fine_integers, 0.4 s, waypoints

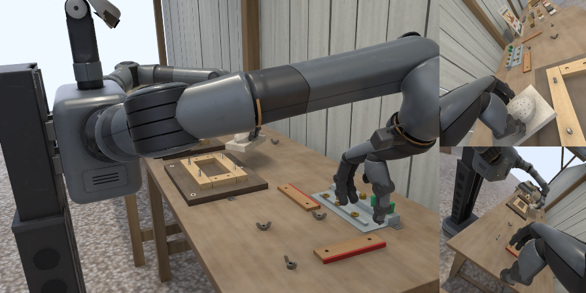R 421 -538 239, 0 0 -100, 0 100 0, 54, tips 17 12 124, 27 82 125, 6 82 125, -13 40 66. L 562 237 126, 1 1 -100, -51 86 0, 42, tips 19 -13 124, 26 -74 125, 6 -69 125, -14 -43 57. Base. Camera 23 -981 542, 32 89 -32, 93 -36 -6
42148,-53800,23937,47,-31380,-26,5388,1698,1166,12370,2676,8211,12492,560,8198,12471,-1310,4011,6638,56192,23709,12612,-8334,30163,99,4162,1852,-1325,12393,2596,-7367,12473,560,-6908,12473,-1356,-4288,5673,0,0,0

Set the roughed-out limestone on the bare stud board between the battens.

42061,-53854,23941,47,-31390,-32,5389,1690,1178,12370,2683,8229,12493,560,8231,12468,-1336,4075,6575,53841,23215,13193,-3524,31084,84,2659,2451,-6926,9894,2298,-4178,11360,560,-4121,11029,-1342,-4249,5671,5,0,2
